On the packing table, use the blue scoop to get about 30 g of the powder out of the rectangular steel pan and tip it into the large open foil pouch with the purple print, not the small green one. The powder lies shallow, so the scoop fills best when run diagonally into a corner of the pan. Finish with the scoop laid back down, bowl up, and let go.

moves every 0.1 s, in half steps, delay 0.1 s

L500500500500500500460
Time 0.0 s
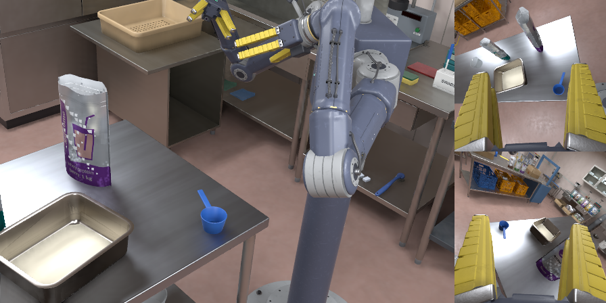C533 R501673706504515401409460490110e536740782 L530642585428558538563532571110e572668501

L497500506504498493460
L492500515510494485460
L488502531516486476500
L487504545522480468500
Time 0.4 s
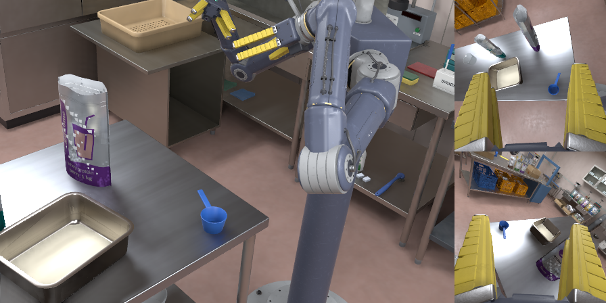C533 R501673706504515401409460490110e536740782 L529642587431561538562524575109e569667502

L487506556524476464460
L490512562522474462460
L495518565519470465465
L497522566517468468500e416468568
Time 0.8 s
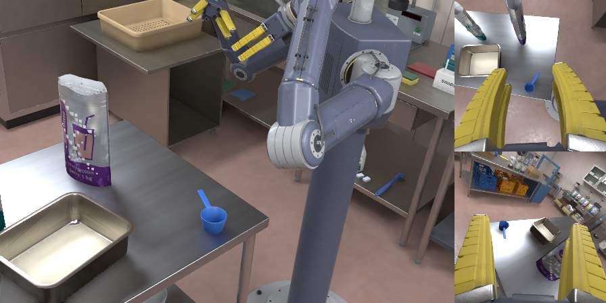C533 R501673706504515401409460490110e536740782 L527644599442572538550495587061e553659511

L498528568514466468500
L496534569512462466500
L498540568509460469500e441464566
L498544565507460472500e453460561
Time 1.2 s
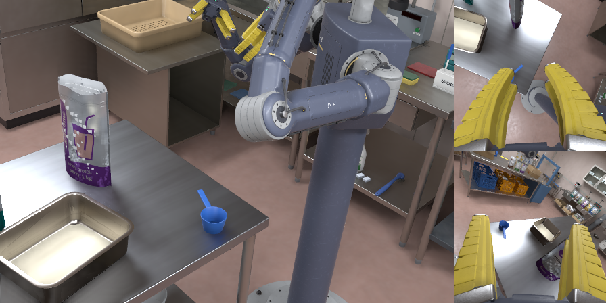C533 R501673706504515401409460490110e536740782 L527650614451582530522478595047e536653526

L497550561502458473500e456466564
L494554558501456475500e456472567
L490560553498454477500e461474564
L489564549496454479500e464480564
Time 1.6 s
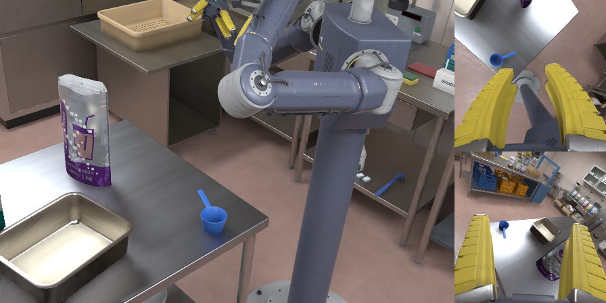C533 R501673706504515401409460490110e536740782 L525661627460590517486476596047e526645540

L484570545492454480500e466486563
L480576540491454481500e464498564
L476580533489454486500e468502560
L472584529488454487500e470510559
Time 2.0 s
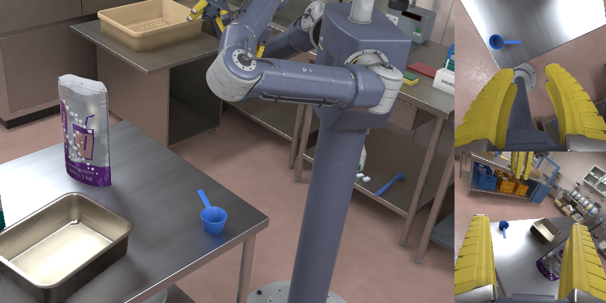C533 R501673706504515401409460490110e536740782 L522677636471596498451487586047e519642554

L471588522485454490500e474512554
L470592517485454492500e474520552
L469594510483454494500e476530547
L467596503482454495500e479530545
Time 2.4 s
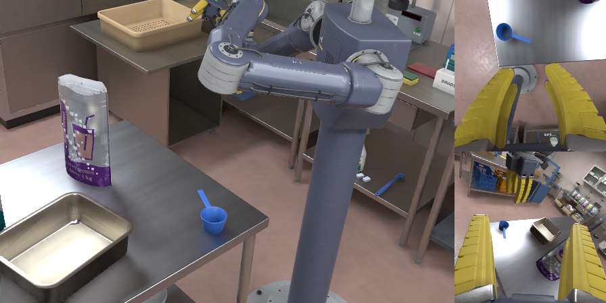C533 R501673706504515401409460490110e536740782 L516696640482596479424500565047e513644567

L468598498482454498500e480536540
L471598492480454499500e483536538
L474598486480454499500e486540535
L475598482480454502500
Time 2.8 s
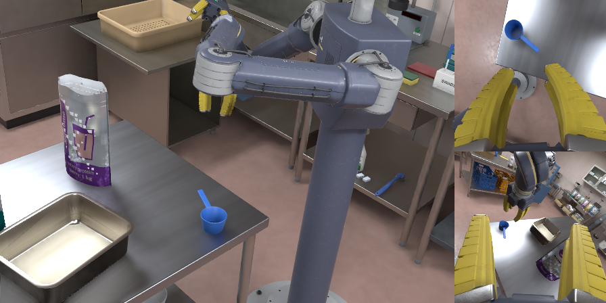C533 R501673706504515401409460490110e536740782 L508720639497591458405511531047e508654578

L481598477479456504500e489550527
L484596471477456505500e491548525
L488596467479456506500e495560518
L493602463479456506500
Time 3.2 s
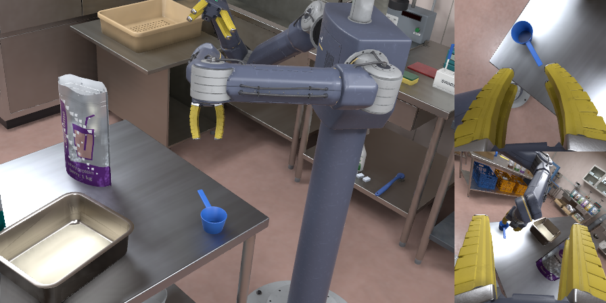C533 R501673706504515401409460490110e536740782 L505741633511583445401510496047e506666584

L497608456480458508500
L503612451480462508500
L506600451484472507500
L507578461491484505500
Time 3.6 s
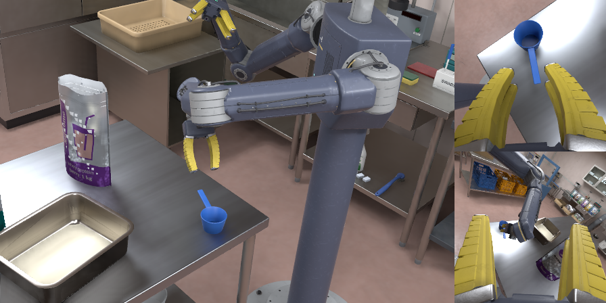C533 R501673706504515401409460490110e536740782 L505761624523576439405504469047e507679584

L506546475497492503500
L505518490
hold
hold
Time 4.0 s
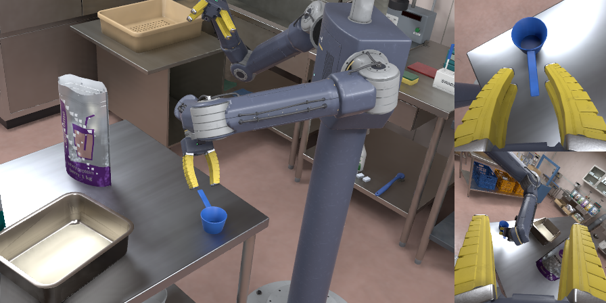C533 R501673706504515401409460490110e536740782 L506769620525574438407501464047e508688581

L500504497
L503524486500500503500
L506546475497498503500
L509554472499498501500
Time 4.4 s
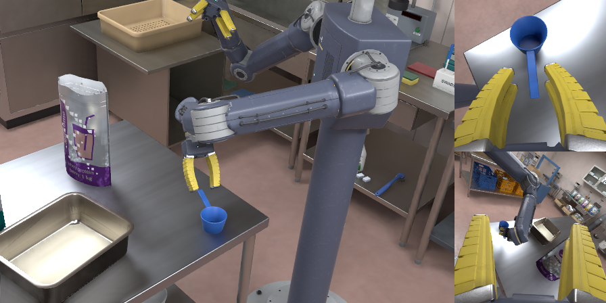C533 R501673706504515401409460490110e536740782 L506774617525574438407500464047e509691579

L509546475
L508534482
L506524486
L502512493
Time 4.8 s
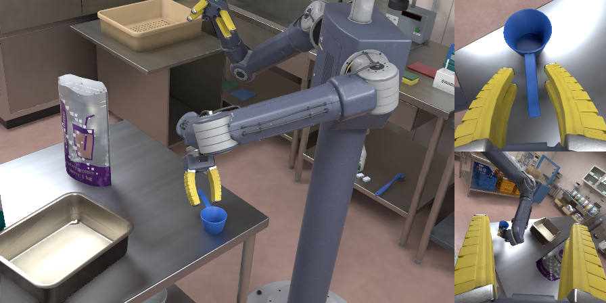C533 R501673706504515401409460490110e536740782 L508782613525574438407500463047e511696577

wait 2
L501500501500500500460
L501500501500500500460
L500500500500500500460
hold
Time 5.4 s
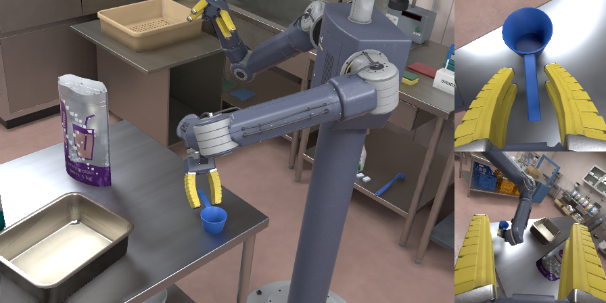C533 R501673706504515401409460490110e536740782 L508782613525574438407500463047e512697576

hold
L500500500500500500462
hold
hold
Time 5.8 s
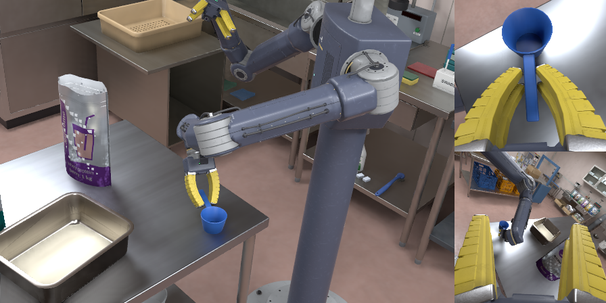C533 R501673706504515401409460490110e536740782 L508782613525574438407500463017e512697576

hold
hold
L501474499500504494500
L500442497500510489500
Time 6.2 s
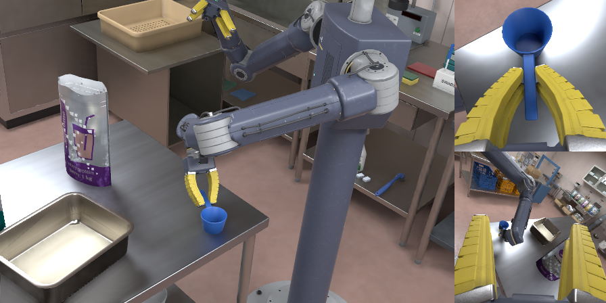C533 R501673706504515401409460490110e536740782 L508782613525574438407500463014e512697577

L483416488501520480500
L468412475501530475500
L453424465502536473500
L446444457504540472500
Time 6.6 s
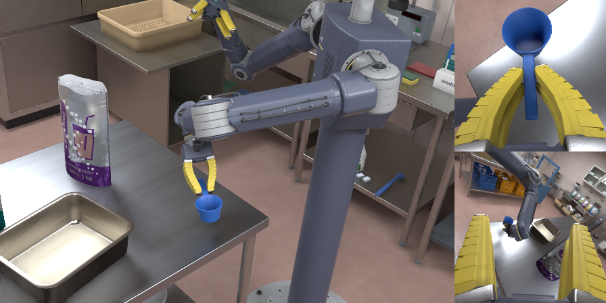C533 R501673706504515401409460490110e536740782 L505767610524572435403512477014e509682576

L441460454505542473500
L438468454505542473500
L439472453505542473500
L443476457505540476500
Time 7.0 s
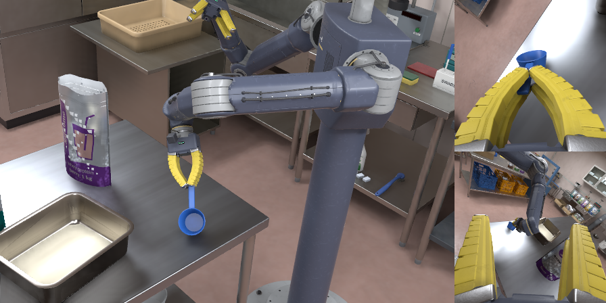C533 R501673706504515401409460490110e536740782 L491757600518570430407534510000e508665575

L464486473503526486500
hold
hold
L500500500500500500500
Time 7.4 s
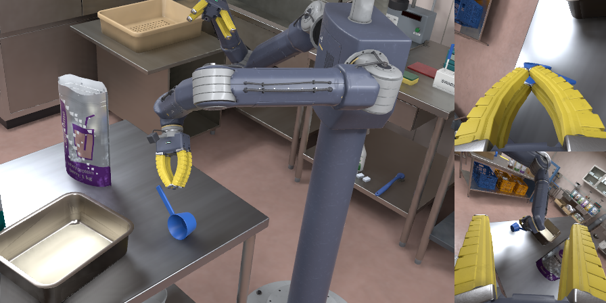C533 R501673706504515401409460490110e536740782 L485754595514570430413542525000e508662575

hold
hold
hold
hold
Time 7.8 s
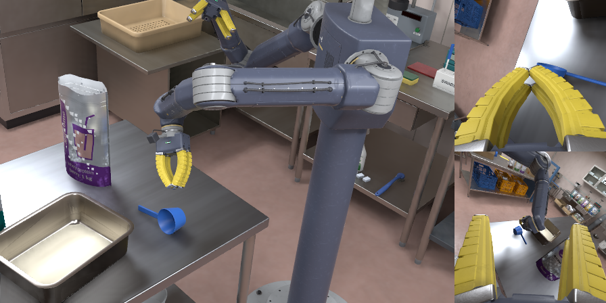C533 R501673706504515401409460490110e536740782 L485754595514570430413542525000e508662575

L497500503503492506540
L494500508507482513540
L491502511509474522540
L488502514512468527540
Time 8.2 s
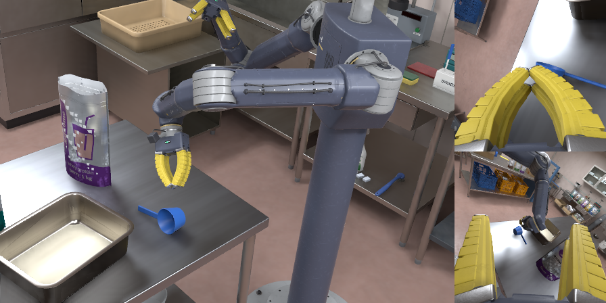C533 R501673706504515401409460490110e536740782 L484754596515572432410538521000e508663573

L485502514515464527540
L484502515515462527500
L481502515513462529500
L481504515513464529500
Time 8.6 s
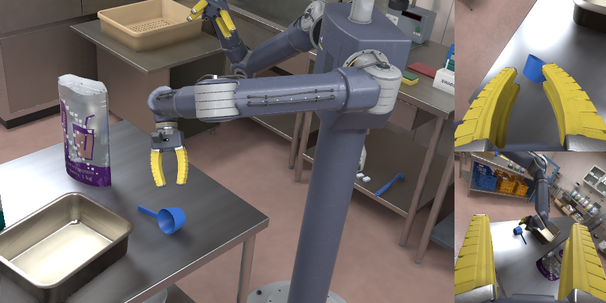C533 R501673706504515401409460490110e536740782 L481755599516581443402518499046e510667566

L480504514515464527500
L480506514515462527500
L477506513515462527500
L477510513513462526500
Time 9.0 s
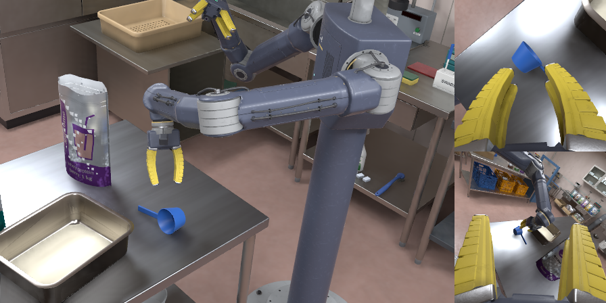C533 R501673706504515401409460490110e536740782 L477755602512589456404500472047e513673560

L474514511515462525500
L473524509516462526500
L472540505515462527500
L473554501513466526500
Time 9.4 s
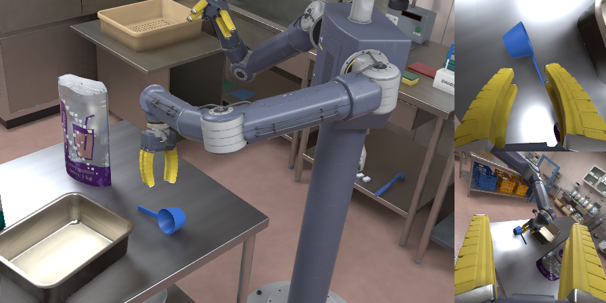C533 R501673706504515401409460490110e536740782 L472758605506595468417487446047e516682555

L477562496511476517500
L485558495507484513500
L492536497
L499514499
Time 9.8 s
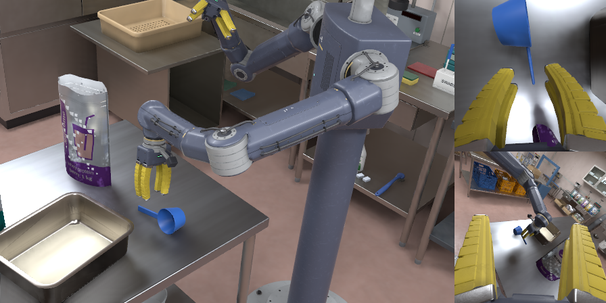C533 R501673706504515401409460490110e536740782 L467770604499597476432482429047e520694553

hold
hold
L497526494501500504500
L496552490
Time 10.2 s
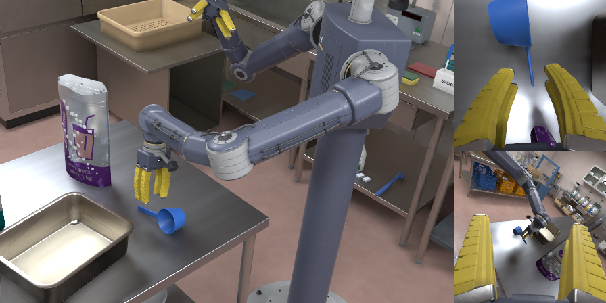C533 R501673706504515401409460490110e536740782 L466772604497597476432481429047e521697552

L498560489500500503500
L496550493
L499538493
L500526494
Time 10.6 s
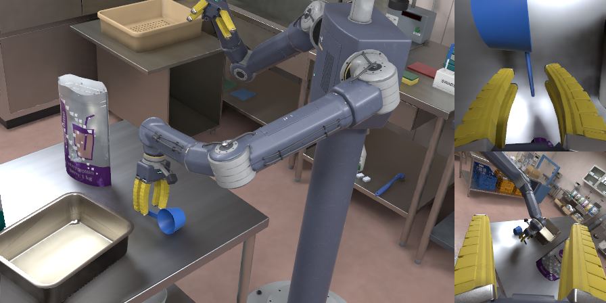C533 R501673706504515401409460490110e536740782 L465784602496597477433480429047e523704553

L500512497
hold
hold
L500500500501500501460
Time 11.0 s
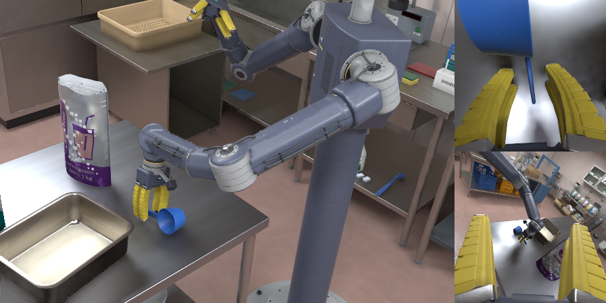C533 R501673706504515401409460490110e536740782 L466786601495597477433480429047e524705553

L500500500501500501460
L500500500500500500460
hold
hold
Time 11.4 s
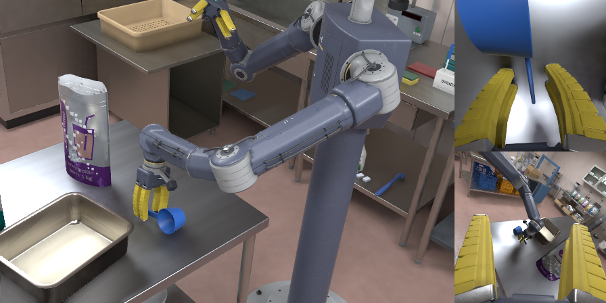C533 R501673706504515401409460490110e536740782 L465786601495597477433480429044e524705553

L500500500500500500460
hold
hold
hold
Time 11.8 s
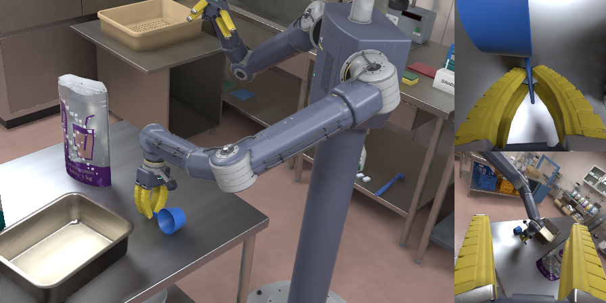C533 R501673706504515401409460490110e536740782 L465786601495597477433479429006e524705553

hold
hold
hold
hold
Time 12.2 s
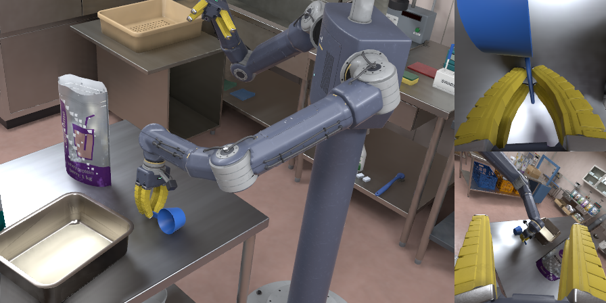C533 R501673706504515401409460490110e536740782 L465786601495597477433480429005e524705553

hold
L501472501507504499500
L503442506516508499500
L496412507524518502500
L490404510528528507500
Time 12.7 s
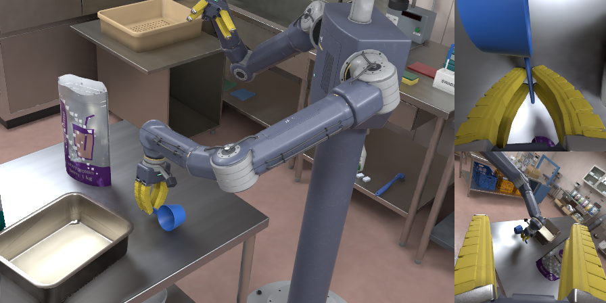C533 R501673706504515401409459490110e536740782 L466778602494599484430484431005e526700547

L486418508528536512500
L490442507529538516500
L491462505528538518500
L496470504526538522500
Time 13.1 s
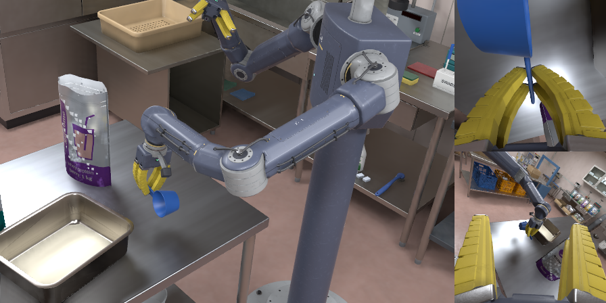C533 R501673706504515401409460490110e536740782 L464764604485599504417490446005e531698538

L498476504523538525500
L501482504522538526500
L504486504520536528500
L507488504519536529500
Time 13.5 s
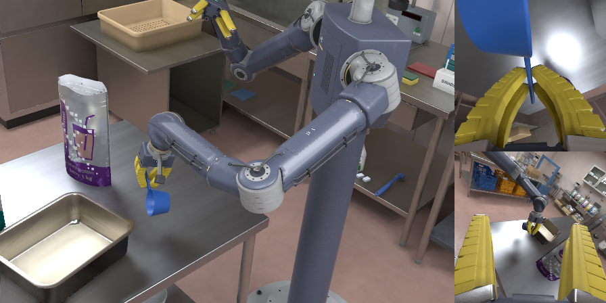C533 R501673706504515401409460490110e536740782 L463758605473593526407482468005e540702529

L510488505517536530500
L514490506517534533500
L518492508514534536500
L521494508513532537500
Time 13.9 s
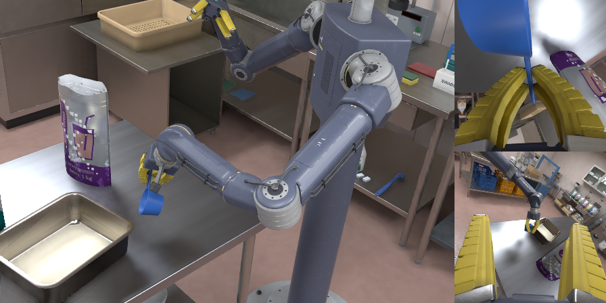C533 R501673706504515401409460490110e536740782 L465755606463581546407464489005e551707522

L524494511509530538500e553522475
L526496514509528541500e553520478
L529498516507524543500
L532500519504522543500
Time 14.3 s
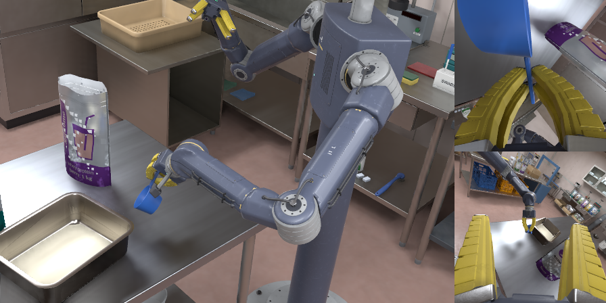C533 R501673706504515401409460490110e536740782 L470754608455566560421439506005e562712517

L533504524500518547500
L533512526499514548500
L536528532494508547500
L533544532490500545500
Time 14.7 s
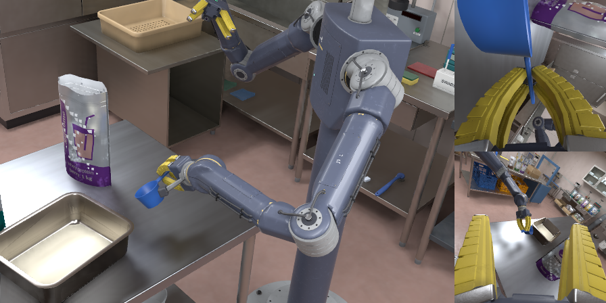C533 R501673706504515401409460490110e536740782 L478756613443546568450415516005e576723516

L523562525490492534500
L511574514492488521500
L501570507494488508500e548582557
L497558506496490504500e539568554
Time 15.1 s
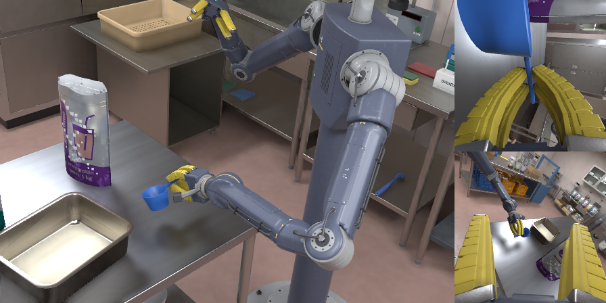C533 R501673706504515401409460490110e536740782 L482767618432537563468407520005e586738523

L497542503496492501500e530550543
L496530501497494500500e522536532
L497516500e512520519
L499506501500498500500e504508507
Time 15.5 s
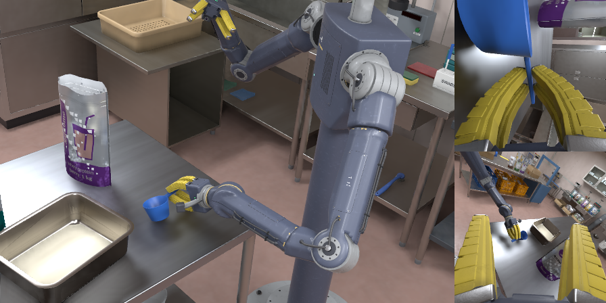C533 R501673706504515401409460490110e536740782 L481776619428538559468407520005e592749532

hold
hold
L500500500500500500538
hold
hold
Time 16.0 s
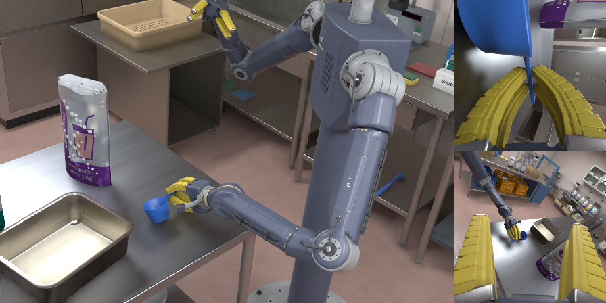C533 R501673706504515401409460490110e536740782 L481777619428537558468407520005e593750533

hold
hold
hold
hold
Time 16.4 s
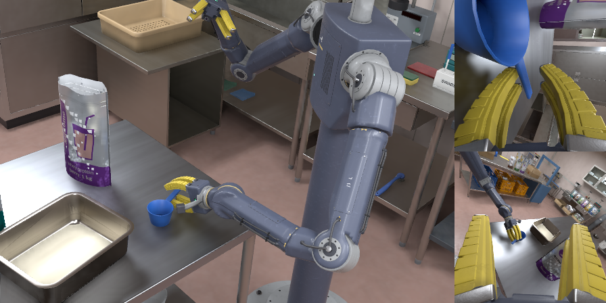C533 R501673706504515401409460490110e536740782 L481777619428537558468407520045e593750533

hold
L503498497
L512488489e516500493
L523478481e531498490
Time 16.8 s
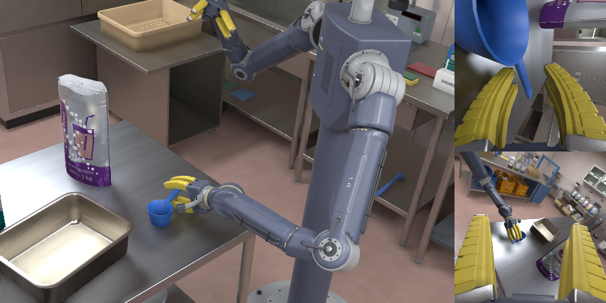C533 R501673706504515401409460490110e536740782 L482776618428537558468407520045e594750532

L530468477
L530464477
L523462481
L516464488
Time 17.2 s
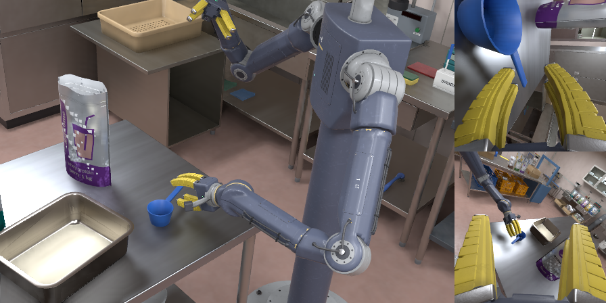C533 R501673706504515401409460490110e536740782 L487770613428538558468407520045e599748529

L507478493
L501492499
hold
hold
L493494507503510494500
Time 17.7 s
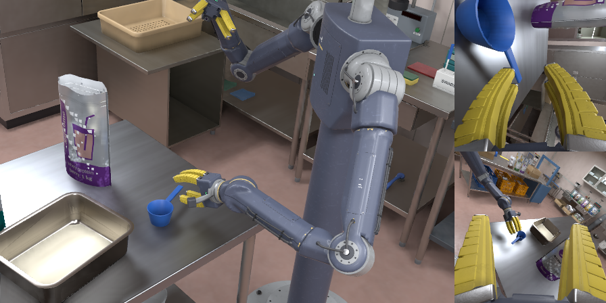C533 R501673706504515401409460490110e536740782 L489766612428538558468407520045e601746526

L483486514506518486500
L473482518505526473500e405430463
L471480525504530463500e390430477
L468478527498526458500e383436495
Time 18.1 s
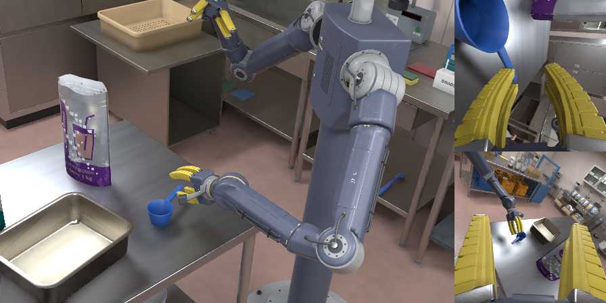C533 R501673706504515401409460490110e536740782 L486764615438542566461410521045e589737521

L468478533487518454500
L472480537477510455500
L478484538469502458500
L483488535463494463500e383432539
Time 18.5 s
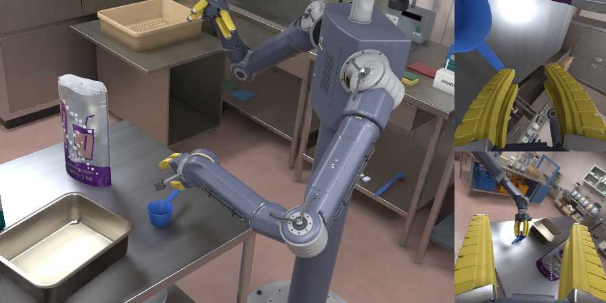C533 R501673706504515401409460490110e536740782 L479760623466566568437431535045e559723525

L488490534458488470500e387424543
L493494528455486476500
L499496525453486479500
L504498521451484483500
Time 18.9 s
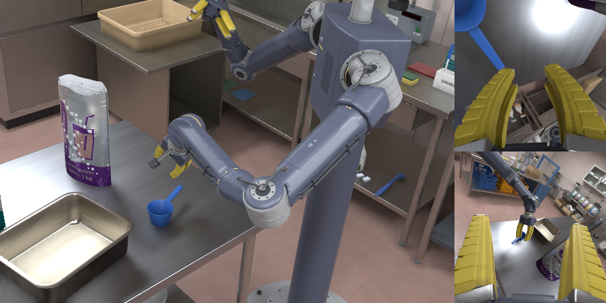C533 R501673706504515401409460490110e536740782 L477758629477586546423455545045e542712532

L507500519451484489500
L511502512452486493500
L515504508451486497500
L517506503449486498500e432426586
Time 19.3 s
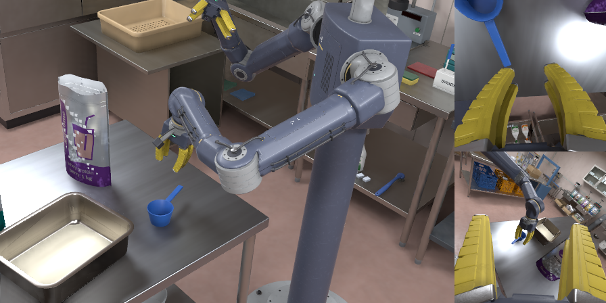C533 R501673706504515401409460490110e536740782 L478758632481598511414478547045e525698547

L518508499449486501500e433412596
L519510493447488505500e440406603
L520514486449490507500e450416610
L518524478450490508500e463446609
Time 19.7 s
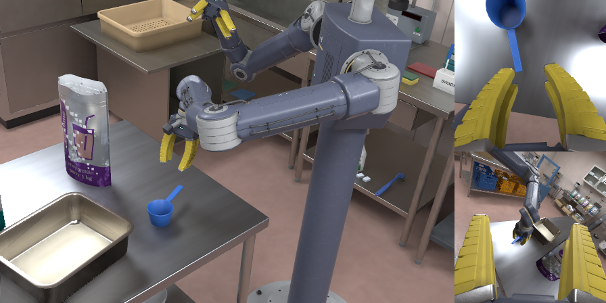C533 R501673706504515401409460490110e536740782 L482759632480594474410493543045e512681566

L514534471452492510500
L508542468462494509500
L504544472474498505500
L502532482487500501500
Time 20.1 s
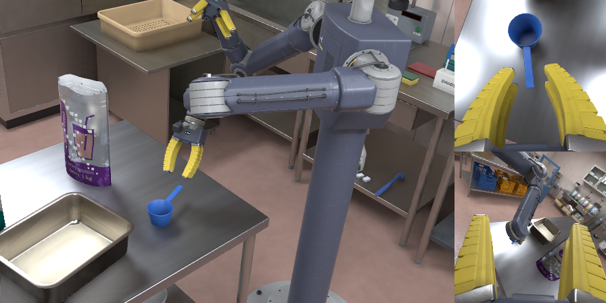C533 R501673706504515401409460490110e536740782 L484765626476579443408499538045e506675586

L502512496496500501500
hold
hold
hold
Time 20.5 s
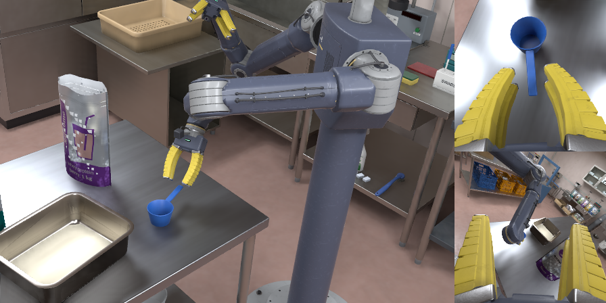C533 R501673706504515401409460490110e536740782 L484769623475575439407500538045e506677589

hold
L495526486
L489550474499500501500
L488556470
L491544476
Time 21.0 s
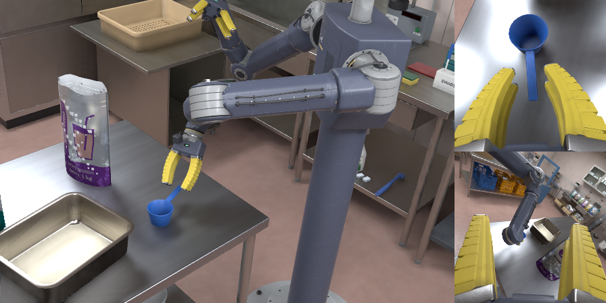C533 R501673706504515401409460490110e536740782 L483775621475575438407500538045e506681587

L492532480500502500500
L495522486
L497512494
hold
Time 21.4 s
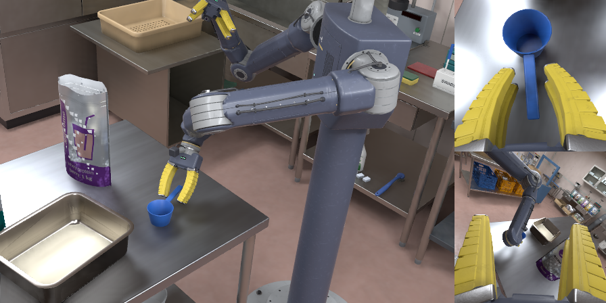C533 R501673706504515401409460490110e536740782 L481782616475574438408500538045e507687585

hold
L500500500500500500460
L500500500500500500460
L500500500500500500460
hold
L500500500500500500460
